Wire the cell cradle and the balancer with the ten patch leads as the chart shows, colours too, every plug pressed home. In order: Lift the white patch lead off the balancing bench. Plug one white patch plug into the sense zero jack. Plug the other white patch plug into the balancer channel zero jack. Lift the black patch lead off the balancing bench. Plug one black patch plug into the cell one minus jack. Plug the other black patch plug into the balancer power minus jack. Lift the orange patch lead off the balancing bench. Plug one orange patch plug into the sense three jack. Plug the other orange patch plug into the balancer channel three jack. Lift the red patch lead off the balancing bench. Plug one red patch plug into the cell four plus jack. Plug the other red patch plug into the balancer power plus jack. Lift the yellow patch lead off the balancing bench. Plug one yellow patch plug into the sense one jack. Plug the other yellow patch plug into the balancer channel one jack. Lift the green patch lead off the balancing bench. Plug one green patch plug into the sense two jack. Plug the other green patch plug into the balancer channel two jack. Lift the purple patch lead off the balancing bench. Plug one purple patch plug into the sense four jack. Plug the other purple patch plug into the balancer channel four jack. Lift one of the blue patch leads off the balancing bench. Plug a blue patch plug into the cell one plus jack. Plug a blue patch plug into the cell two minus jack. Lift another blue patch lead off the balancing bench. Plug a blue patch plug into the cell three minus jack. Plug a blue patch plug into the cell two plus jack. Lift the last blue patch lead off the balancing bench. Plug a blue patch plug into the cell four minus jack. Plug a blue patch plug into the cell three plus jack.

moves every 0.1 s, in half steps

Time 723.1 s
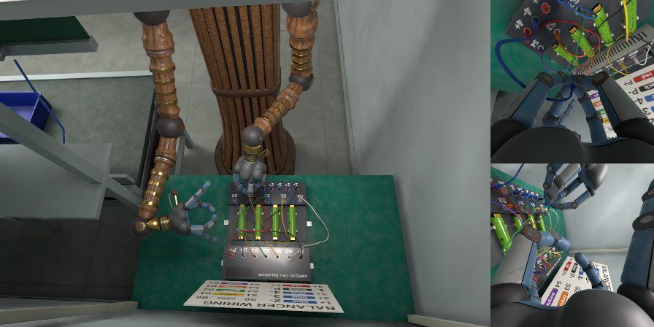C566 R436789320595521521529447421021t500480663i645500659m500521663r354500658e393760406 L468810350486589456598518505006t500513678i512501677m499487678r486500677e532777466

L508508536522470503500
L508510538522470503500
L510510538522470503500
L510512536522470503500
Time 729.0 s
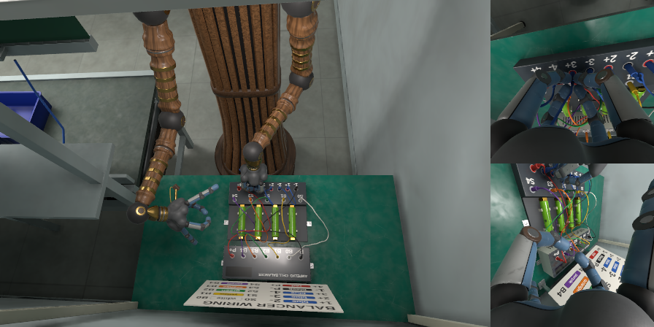C566 R424804321578562506543453423021t500480663i645500659m500521663r354500658e391767419 L471845365495598480584515552017t500518677i517501677m499482678r481500676e532777467

R452518502490508535500 L506446502t500514501i515499501m501486501r485500502
R446514503492508534500 L514432501i513499501
R444512503492508536500 L520418501i508500501r493500501
R440506503490508537500 L530410501
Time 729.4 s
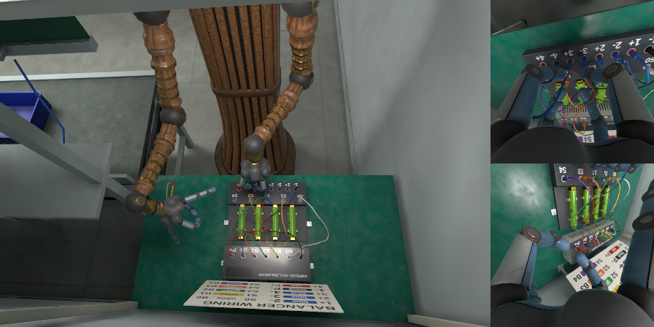C566 R412808321559581496550460423021t500480663i645500659m500521663r354500658e391769424 L474830365494598480584515552044t500532678i531500678m500469679r468500678e532776468

R436498503490508535500 L536408500
R432494505490508535500 L538410500
R430490503492508536500 L538414498
R428484503492510536500 L532430498
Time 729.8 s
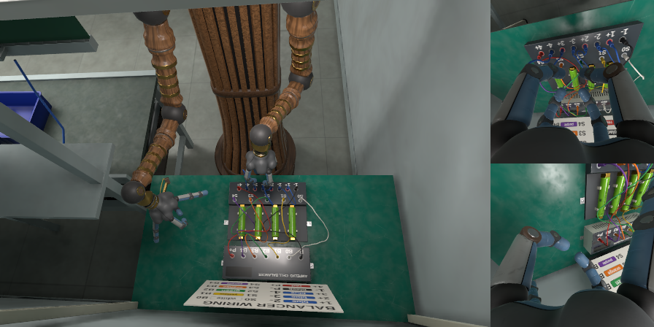C566 R395808321535593487554468422021t500480663i645500659m500521663r354500658e391771429 L482810365494598480584516552045t500532678i532500678m500468679r467500679e531777467

R426480506490508537500 L526450497
R426474508490508535500 L531472488500500498500
R428468507492508532500 L543488476
R442470507493506528500 L558494459498498498500
